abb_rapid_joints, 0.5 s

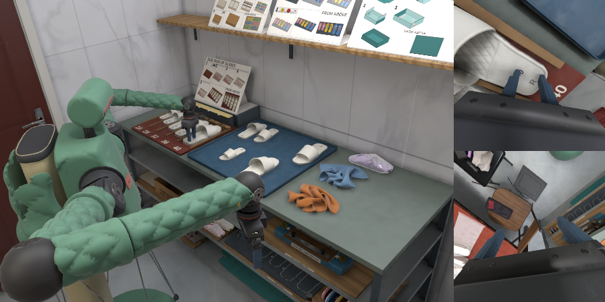R joints 22 114 -16 125 113 -83 26, 491 -552 275, 0 0 -100, 0 100 0, 110. L joints 82 101 -91 120 -91 82 -25, 479 652 44, -3 -3 -100, -68 -73 4, 38. Torso joints 591. Base. Camera 296 -1325 1043, 17 86 -49, 97 -23 -8
T_ROB_R: MoveAbsJ [21.7,114.3,-16.0,125.3,112.7,-83.0,25.9], vmax, fine, tool0;
T_ROB_R: g_MoveTo 110.0;
T_ROB_L: MoveAbsJ [82.0,101.3,-90.9,119.6,-90.8,82.3,-24.6], vmax, fine, tool0;
T_ROB_L: g_MoveTo 38.0;
Set_torso [590.5];
Set_base [0.0,0.0,0.0];

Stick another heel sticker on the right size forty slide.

T_ROB_R: MoveAbsJ [21.7,114.2,-16.2,125.3,112.6,-82.8,26.0], vmax, fine, tool0;
T_ROB_L: MoveAbsJ [84.2,101.4,-92.9,119.2,-93.4,81.9,-42.8], vmax, fine, tool0;
Set_torso [592.0];
